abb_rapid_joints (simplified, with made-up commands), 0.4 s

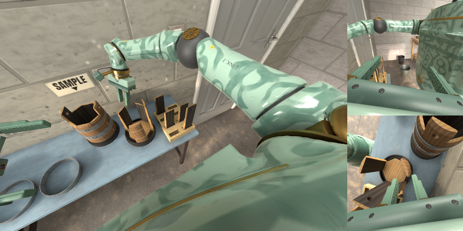R joints 98 5 -112 49 -80 87 -110, 560 -22 225, -16 26 -95, 86 50 0, 32. L joints 23 61 -15 126 -56 80 -99, 293 151 417, -27 -96 -7, -94 28 -19, 110. Torso joints 398. Base. Head -30 53. Camera 111 -36 626, 52 -30 -80, -50 -87 0
T_ROB_R: MoveAbsJ [97.6,4.9,-112.2,48.6,-79.9,87.4,-109.7], v10, fine, tool0;
T_ROB_R: g_MoveTo 32.0;
T_ROB_L: MoveAbsJ [23.4,60.5,-14.5,126.3,-56.1,80.2,-98.9], v10, fine, tool0;
T_ROB_L: g_MoveTo 110.0;
Set_torso [398.3];
Set_base [0.0,0.0,0.0];
Set_head [-29.7,53.4];

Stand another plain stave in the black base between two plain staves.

T_ROB_R: MoveAbsJ [98.7,21.1,-110.3,60.0,-78.6,82.3,-98.7], v300, fine, tool0;
T_ROB_L: MoveAbsJ [23.5,60.5,-14.5,126.4,-56.1,80.1,-98.8], v10, fine, tool0;
